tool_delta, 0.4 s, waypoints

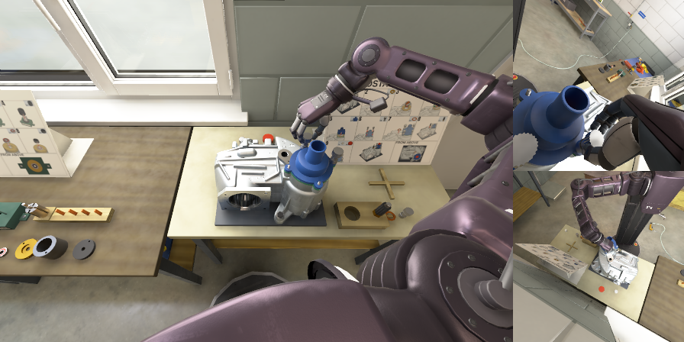R 129 387 359, -1 100 0, -97 -1 -25, 21, tips 15 23 103, 20 55 105, 5 58 104, -8 34 55, -18 33 49. Base. Head -20 57. Camera 1348, 0 83 55, 100 0 0

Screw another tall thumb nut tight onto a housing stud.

R498501499500500482503t498495501i500502501m500494501r500500501l500499500 B500501500
